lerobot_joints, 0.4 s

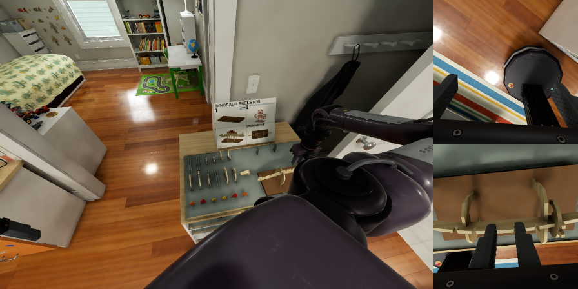R joints 78 117 -105 95 -64 3 98, 178 -628 989, 0 0 -100, -50 -87 0, 20. L joints 146 53 -135 117 -80 29 144, 420 275 1220, 0 0 -100, 0 -100 0, 110. Torso joints 878. Base. Head -40 48. Camera 113 -52 1588, 51 -43 -75, -64 -77 0
{"right_j1.pos": 77.7, "right_j2.pos": 117.2, "right_j3.pos": -105.1, "right_j4.pos": 95.0, "right_j5.pos": -63.6, "right_j6.pos": 3.1, "right_j7.pos": 97.8, "right_grip.pos": 18, "left_j1.pos": 146.2, "left_j2.pos": 52.9, "left_j3.pos": -135.0, "left_j4.pos": 116.8, "left_j5.pos": -79.6, "left_j6.pos": 28.8, "left_j7.pos": 143.6, "left_grip.pos": 100, "t1.pos": 878.2, "forward.pos": 0.0, "left.pos": 0.0, "turn_left.pos": 0.0, "pan.pos": -39.9, "tilt.pos": 48.1}

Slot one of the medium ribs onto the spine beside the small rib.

{"right_j1.pos": 79.2, "right_j2.pos": 109.2, "right_j3.pos": -106.3, "right_j4.pos": 103.9, "right_j5.pos": -63.5, "right_j6.pos": -2.7, "right_j7.pos": 113.3, "right_grip.pos": 18, "left_j1.pos": 146.1, "left_j2.pos": 53.1, "left_j3.pos": -135.1, "left_j4.pos": 117.0, "left_j5.pos": -79.4, "left_j6.pos": 28.5, "left_j7.pos": 143.8, "left_grip.pos": 100, "t1.pos": 879.9, "forward.pos": 0.0, "left.pos": -0.1, "turn_left.pos": 0.0, "pan.pos": -39.9, "tilt.pos": 48.0}
